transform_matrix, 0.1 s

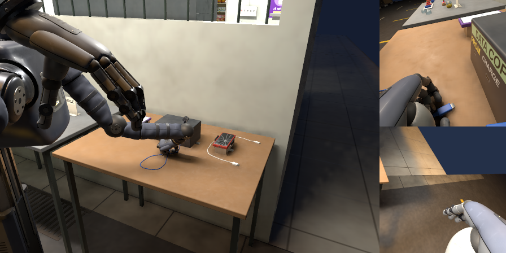R 306 -455 539, 0 0 -100, 100 0 0, 96, tips 15 -12 123, 21 106 124, 4 106 125, -13 107 122, -28 104 102. L 489 386 -2, 14 40 -91, 95 -33 0, 17, tips 17 -24 106, 17 -69 107, 6 -44 74, -10 -40 66, -21 -39 59. Base. Camera 377 -797 675, 17 90 -41, 98 -17 2
right matrix: 0.000 1.000 0.000 0.306 1.000 0.000 0.001 -0.455 0.001 0.000 -1.000 0.539; gripper: 0.096; thumb: 0.015 -0.012 0.123; index: 0.021 0.106 0.124; middle: 0.004 0.106 0.125; ring: -0.013 0.107 0.122; little: -0.028 0.104 0.102
left matrix: 0.297 0.945 0.136 0.489 0.858 -0.326 0.396 0.386 0.418 -0.001 -0.908 -0.002; gripper: 0.017; thumb: 0.017 -0.024 0.106; index: 0.017 -0.069 0.107; middle: 0.006 -0.044 0.074; ring: -0.010 -0.040 0.066; little: -0.021 -0.039 0.059
base: 0.000 0.000 0.000

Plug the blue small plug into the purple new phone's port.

left matrix: 0.297 0.945 0.136 0.489 0.858 -0.326 0.396 0.386 0.419 -0.001 -0.908 -0.002; gripper: 0.011; thumb: 0.017 -0.029 0.106; index: 0.017 -0.065 0.107; middle: 0.006 -0.044 0.073; little: -0.021 -0.040 0.059
